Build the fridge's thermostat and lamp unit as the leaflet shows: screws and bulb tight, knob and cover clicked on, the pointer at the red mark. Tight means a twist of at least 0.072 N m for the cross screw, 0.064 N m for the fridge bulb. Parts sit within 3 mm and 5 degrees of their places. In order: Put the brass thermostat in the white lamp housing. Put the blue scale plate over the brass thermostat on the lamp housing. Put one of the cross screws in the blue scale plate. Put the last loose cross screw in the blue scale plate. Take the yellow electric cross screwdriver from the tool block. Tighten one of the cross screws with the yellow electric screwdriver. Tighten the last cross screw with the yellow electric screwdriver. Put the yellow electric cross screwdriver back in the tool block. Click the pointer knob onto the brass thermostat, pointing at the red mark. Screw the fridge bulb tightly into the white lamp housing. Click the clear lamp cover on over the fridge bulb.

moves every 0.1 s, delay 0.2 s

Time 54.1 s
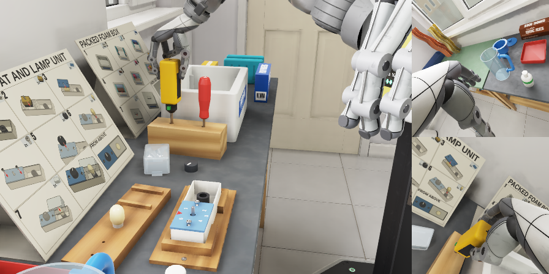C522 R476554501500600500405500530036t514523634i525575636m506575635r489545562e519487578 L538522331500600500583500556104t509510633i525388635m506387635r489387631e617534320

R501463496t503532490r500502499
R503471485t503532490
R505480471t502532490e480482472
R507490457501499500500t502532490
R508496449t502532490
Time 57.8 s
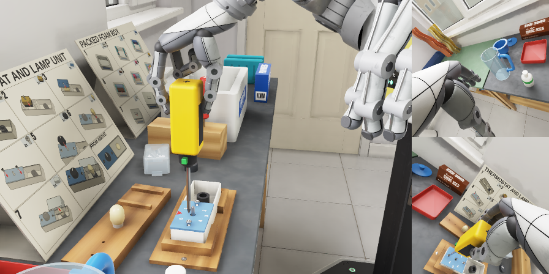C522 R490542395501600500403501525036t514523634i525575636m506575635r489547560e500474472 L539522331500600500583500556104t509510633i525388635m506387635r489387631e617534320

R500508502t500532490
R500509502t500532490
R500506502t500532490
Rt500532490
R500501501499500500500t500532490
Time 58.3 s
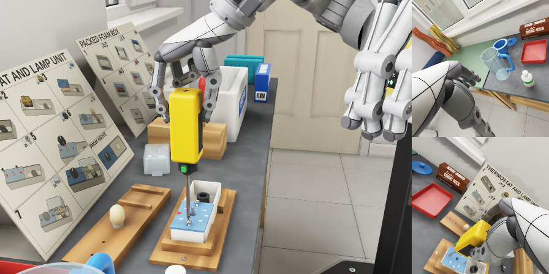C522 R490546395501600500403500525036t514523634i525575636m506575635r489547560e499476472 L539522331500600500583500556104t509510633i525388635m506387635r489387631e617533320

R500501501t500532490
Rt500532490
Rt500532490
Rt500532490
Rt500532490
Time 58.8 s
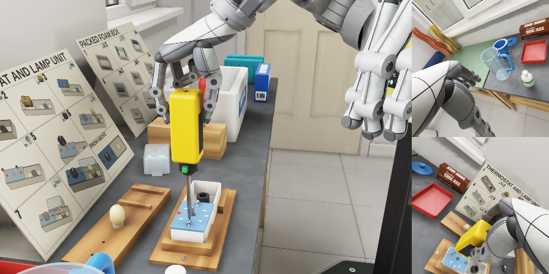C522 R490546395501600500403501525036t514523634i525575636m506575635r489547560e499476472 L539522331500600500583500556104t509510633i525388635m506387635r489387631e617534320

Rt500532490
Rt500532490
R500502501t500532490
Rt500532490
R500503502t500532490
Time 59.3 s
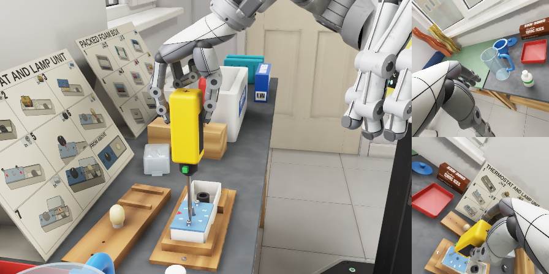C522 R490546395501600500403501525036t514523634i525575636m506575635r489547560e499476472 L539522331500600500583500556104t509510633i525388635m506387635r489387631e617534320

Rt499532490
R500504502t499532490
R500504501t499532490
Rt499532490i499484495m500485495
Rt499532490
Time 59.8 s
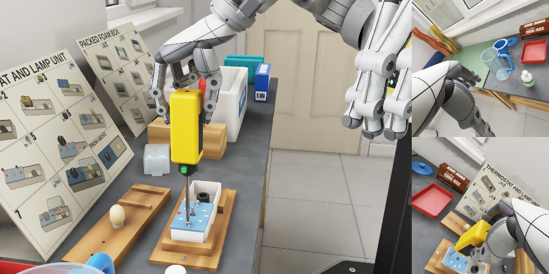C522 R490546395501600499403501525036t514523634i525575636m506575635r489547560e499476472 L539522331500600500583500556104t509510633i525388635m506387635r489387631e617534320

Rt499532490m500486495
Rt499532490
R500504502t499532490
Rt499532490
Rt499532490
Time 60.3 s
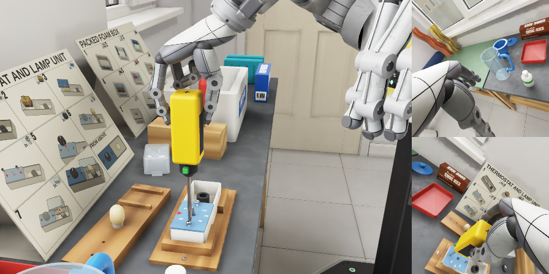C522 R490546395501600500403501525036t514523634i526574635m508575635r489547560e499477472 L539522331500600500583500556104t509510633i525388635m506387635r489387631e617534320

Rt499532490
R500504501t500532490
Rt500532490
Rt500532490
Rt500532491
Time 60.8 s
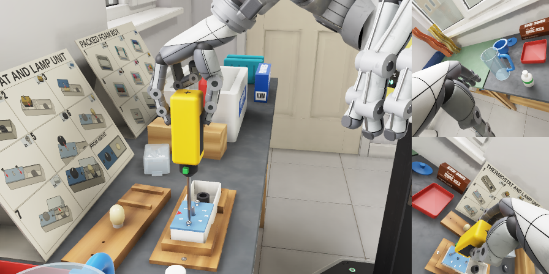C522 R490547395501600500403501525036t514523634i526574635m508575635r489547560e499477472 L539522331500600500583500556104t509510633i525388635m506387635r489387631e617534320

R499504502t500532491
Rt500532490
Rt500532490
Rt500532490
R500504501t500532491
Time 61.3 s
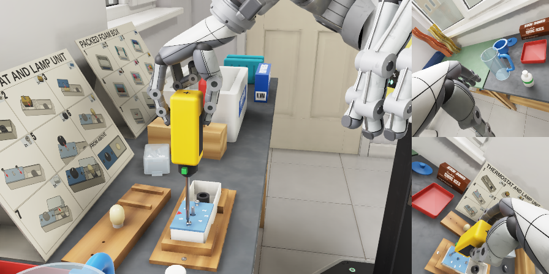C522 R490547395501600500403501525036t514523634i526574635m508575635r489547560e499477472 L539522331500600500583500556104t509510633i525388635m506387635r489387631e617534320

Rt500532491
R500505502t500532491
R500504502t500532490
Rt500532490
Rt500532490
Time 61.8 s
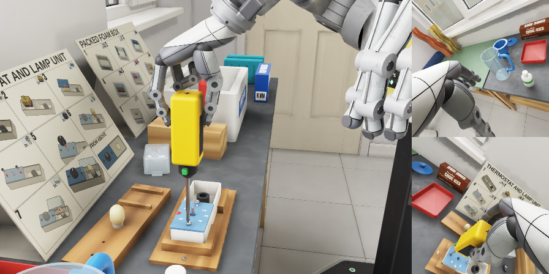C522 R490547395501600499403501525036t514522634i526574635m508575635r489547560e499477472 L539522331500600500583500556104t509510633i525388635m506387635r489387631e617534320

Rt500532491
R500504502t500532491
Rt500532491
R499504502t500532491
Rt501532490
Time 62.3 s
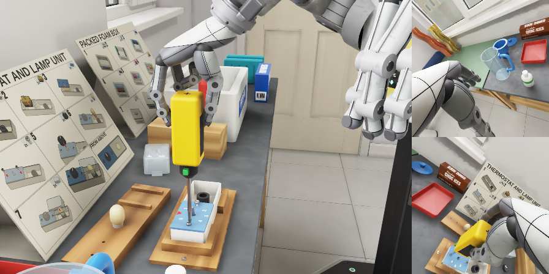C522 R490547395501600499403501525036t514522634i526574635m508575635r489547560e499477472 L539522331500600500583500556104t509510633i525388635m506387635r489387631e617534320

R500505501t501533490
Rt501533490
R500504502t501532491
Rt501532491
Rt501532490
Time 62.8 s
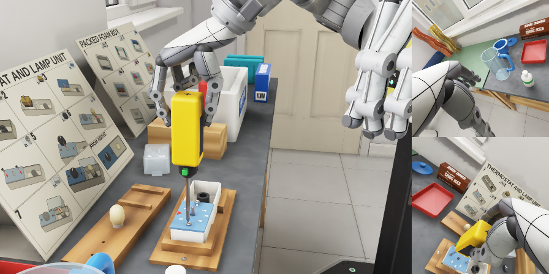C522 R490547395500600500403501525036t514522634i526574635m508575635r489547560e499477472 L539522331500600500583500556104t509510633i525388635m506387635r489387631e617534320

Rt501533490
R500504501t501533490
Rt501533490
R501503502t501533490
Rt501533490
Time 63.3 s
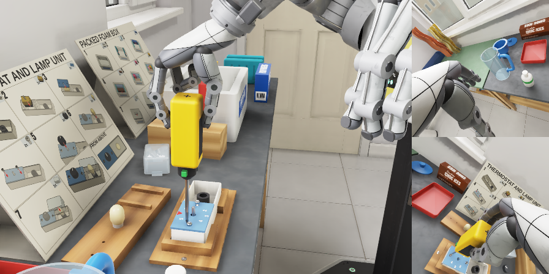C522 R490548395500600500403500524036t514522634i526574635m508575635r489547560e499477472 L539522331500600500583500556104t509510633i525388635m506387635r489387631e617534320

R500504501t501533490
R499504501t501533490
Rt501533490
Rt502533490
Rt502532490
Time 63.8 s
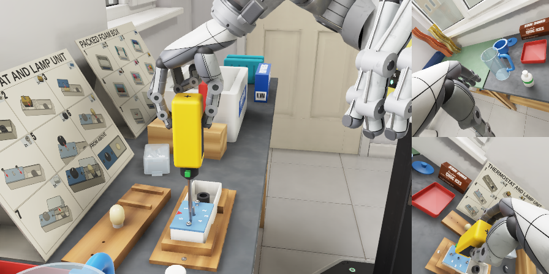C522 R490548395501600500403501523036t514523634i527574635m509576635r489547560e499477472 L539522331500600500583500556104t509510633i525388635m506387635r489387631e617534320

Rt502532490
Rt502532490
Rt502532491
R500503502500500501500t502532491
R499502502500496501500t502532490
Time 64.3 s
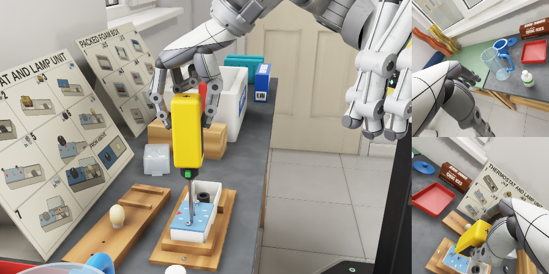C522 R490548395501600499403501523036t514523634i527574635m509576635r489547560e499477472 L539522331500600500583500556104t509510633i525388635m506387635r489387631e617534320

R499500502500492500500t503532490
R499499502501490500500t503532491m498485495
R499498501500491501500t503532491
R500496501500494501500t503532491
R500494501500497501500t503532491
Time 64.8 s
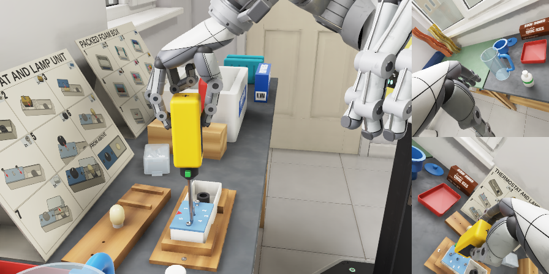C522 R489548395501600500400501509036t514523634i526575635m507576635r489547560e497477475 L538522331500600500583500556104t509510633i525388635m506387635r489387631e617534320

R501491501t503532491
R501488501t503532491
R501486502t503532490
R500484503t503532490
R501483505t503532490
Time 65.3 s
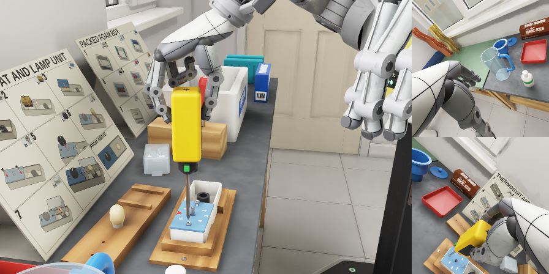C522 R489544395500600501400500506036t514523634i526575635m507576635r489547560e498475477 L539522331500600500583500556104t509510633i525388635m506387635r489387631e617533320

R503485513500503500500t503532490
R506490525500507500500t503532490
R507495533500509500500t503532490
R507498536500510501500t503532490
R506502529501510501500t503532490
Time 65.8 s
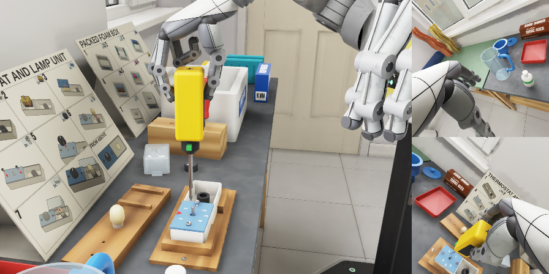C522 R491539403500600500401500514036t514523634i526575635m507576635r489547560e498471483 L539522331500600500583500556104t509510633i525388635m506387635r489387631e617533320

R504508516501508500500t503532490
R501509506501505500500t503532490
R500505502t503532490
Rt503532490
Rt503532490
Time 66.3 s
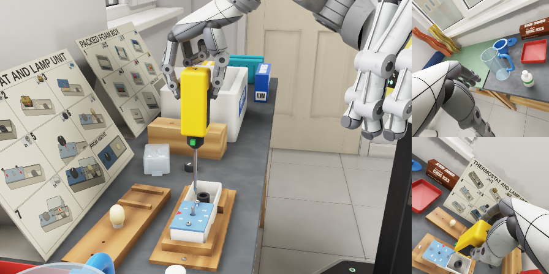C522 R493542411499600501403499525036t514523634i526575635m507576635r489547560e497471485 L538522330500600500583500556104t509510633i525388635m506387635r489387631e617534320

R501498501t504532490
Rt504532490
Rt504532490
R501499500t504532490
Rt504532490
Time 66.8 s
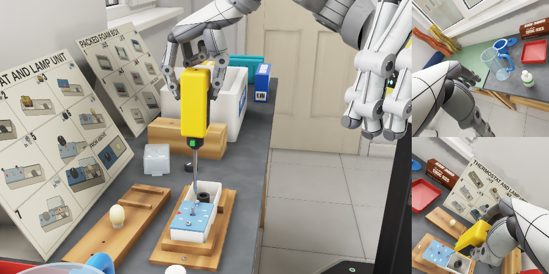C522 R493542410499600501403499525036t514523634i526575635m507576635r489547560e497471485 L539522331500600500583500556104t509510633i525388635m506387635r489387631e617533320

Rt504532490
Rt504532490
Rt504532490
Rt504532490
R501502502499500499500t504532490
R501505502t504532490
R501507502499500499500t504532490
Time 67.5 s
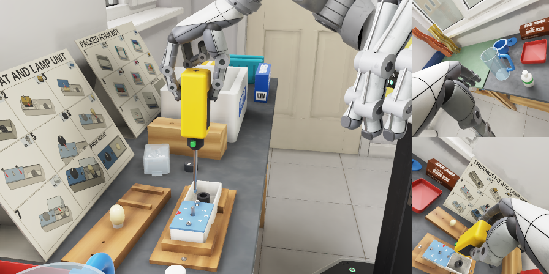C522 R493542410500600501403499525036t514523634i526575635m507576635r489547560e497472485 L539522331500600500583500556104t509510633i525388635m506387635r489387631e617533320

R500507502t504532490
R501506502500500499500t504532490
R501504502t504532490
Rt504532490
Rt504532490
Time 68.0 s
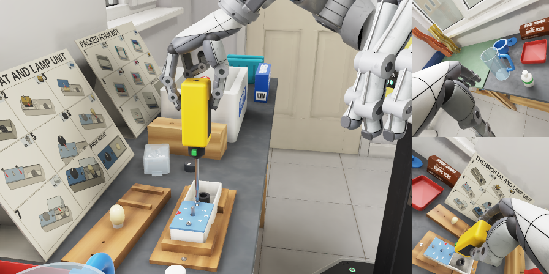C522 R493546410501600500403501525036t514523634i526575635m507576635r489547560e496474485 L538522331500600500583500556104t509510633i525388635m506387635r489387631e617534320

Rt504532490
Rt504532490
Rt504532490
Rt504532490
Rt504532490
R501498502t504532490
Rt504532490
Rt504532490
Rt504532490
Rt504532490
R500499501t505532490
R501502501t505532490
R501504502t505532490
R501506502t505532490
Rt505532490
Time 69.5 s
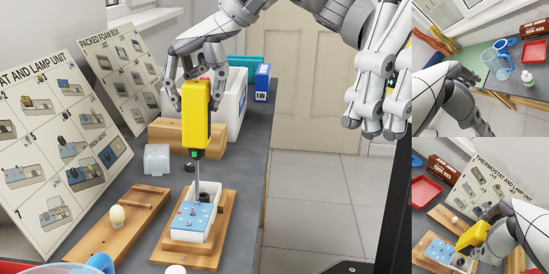C522 R493547411501600500403501525036t514523634i526575635m507576635r489547560e496474485 L539522331500600500583500556104t509510633i525388635m506387635r489387631e617533320

Rt505532490i497484496
Rt505532490
Rt505532490
Rt505532490
Rt505532490
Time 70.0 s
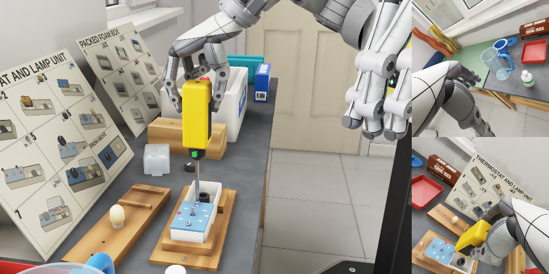C522 R493547411501600500403501525036t514523634i525575635m507576635r489547560e496474485 L539522331500600500583500556104t509510633i525388635m506387635r489387631e617534320

Rt505532490
Rt505532490
R500505502t505532490
Rt505532490
R500505501t504532490
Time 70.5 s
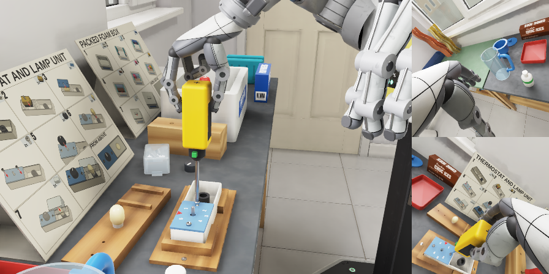C522 R493547411501600500403501525036t514523634i525575635m507576635r489547560e495474485 L539522331500600500583500556104t509510633i525388635m506387635r489387631e617534320

Rt504532490
R500506502t504532490
Rt504532490
Rt504532490
Rt504532490
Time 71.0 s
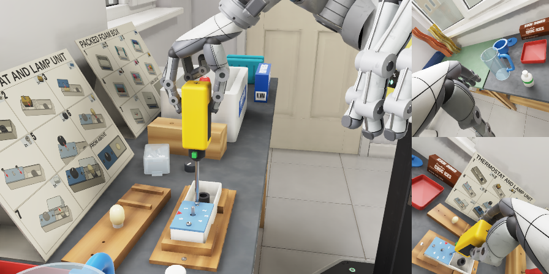C522 R493547411501600500403501525036t514523634i525575635m507576635r489547560e495475485 L539522331500600500583500556104t509510633i525388635m506387635r489387631e617534320

Rt504532490
Rt504532490
Rt504532490
Rt504532490
R501505501t504532490
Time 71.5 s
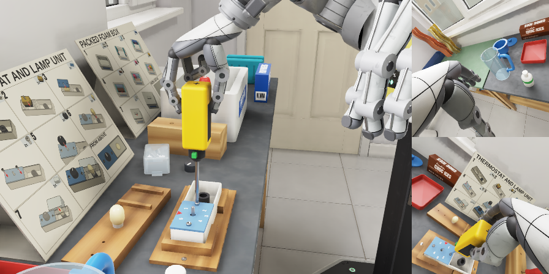C522 R493548411501600500403501525036t514523634i525575635m507576635r489547560e495475485 L539522331500600500583500556104t509510633i525388635m506387635r489387631e617534320

R501506501t504532490
Rt504532490
R500505502t504532490
Rt504532490
R500506502t504532490
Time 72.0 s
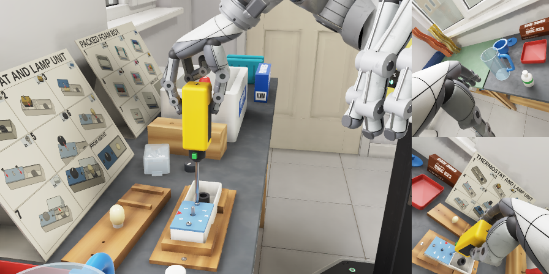C522 R493548410501600500403501525036t514523634i525575635m507576635r489547560e495475484 L539522331500600500583500556104t509510633i525388635m506387635r489387631e617534320

Rt504532490
Rt504532490
Rt504532490
Rt504532490
Rt504532490
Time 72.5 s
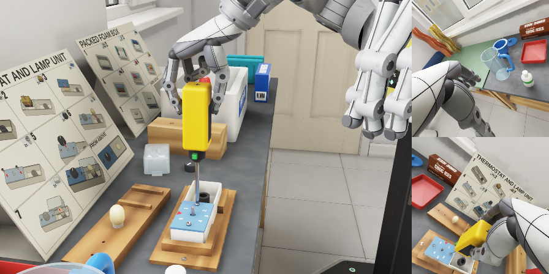C522 R493548410501600500403501525036t514523634i525575635m507576635r489547560e495475484 L539522331500600500583500556104t509510633i525388635m506387635r489387631e617534320

R500506502t504532490
Rt504532490
Rt504532490i498485496m498484495
Rt504532490
Rt504532490
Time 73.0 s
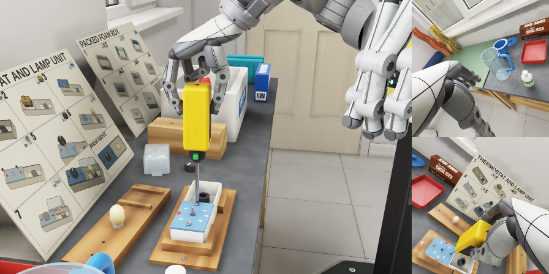C522 R493548410501600500403501523036t514523634i526574635m508576635r489547560e495475485 L539522331500600500583500556104t509510633i525388635m506387635r489387631e617534320

Rt504532490
Rt504532490
Rt504532490
Rt504532490
Rt504532490
Rt504532490
Rt505532490
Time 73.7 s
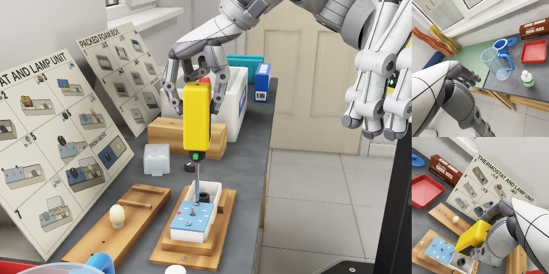C522 R493548411501600500403501523036t514523634i526574635m508576635r489547560e495475485 L539522331500600500583500556104t509510633i525388635m506387635r489387631e617534320

Rt505532490
Rt505532490
Rt505532490
Rt505532490
R500505502500500500500t505532490
R500503501500496500500t505533490
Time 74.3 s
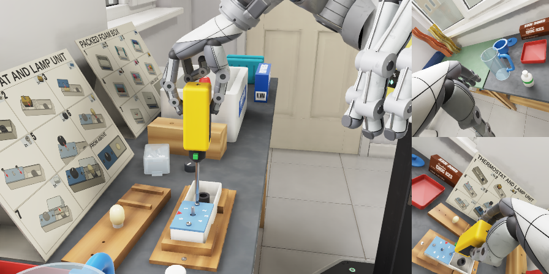C522 R493548411501600500403501523036t514523634i526574635m507576635r489547560e495475485 L539522331500600500583500556104t509510633i525388635m506387635r489387631e617534320

R499502501500492499500t505532490
R499501502500489499500t505532490m499485495
R500499502500490500500t505533490
R501498502500494500500t505532490
R500496501500497500500t505533490
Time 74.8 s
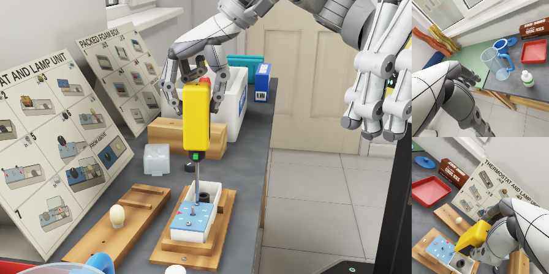C522 R493548411501600500400501509036t514523634i525575635m507575635r489547560e494475488 L538522331500600500583500556104t509510633i525388635m506387635r489387631e617534320

R500493501t505533490
R501489501t505533490
R501486502t505532490i498484495
R500487505t505532490
R498491513500501500500t505532490
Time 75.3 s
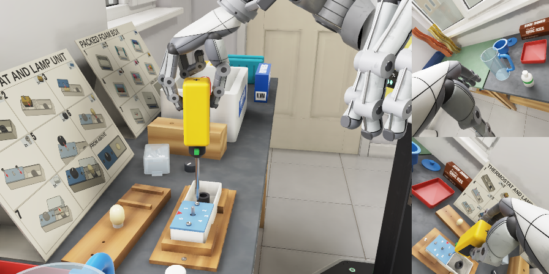C522 R493544411501600501400501506036t514523634i525575636m507576635r489547560e495473490 L539522331500600500583500556104t509510633i525388635m506387635r489387631e617533320

R496494524500502500500t505533490
R494495536500503500500t505533490
R492495545500504500500t505532490
R491494552500505500500t505532490
R490494555500505500500t505532490
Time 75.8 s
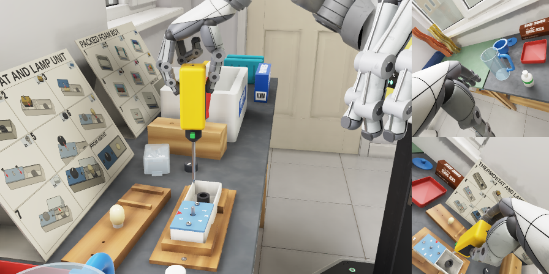C522 R490542424501600500401500510036t514523634i525575635m507576635r489547560e494472503 L538522331500600500583500556104t509510633i525388635m506387635r489387631e617534320

R490493556500505499500t505533490e504500553
R490494555501505499500t505532490e507501553
R490493555501505500500t505532490e510503551
R490494555501505500500t505532490
R490493555501505500500t505532490
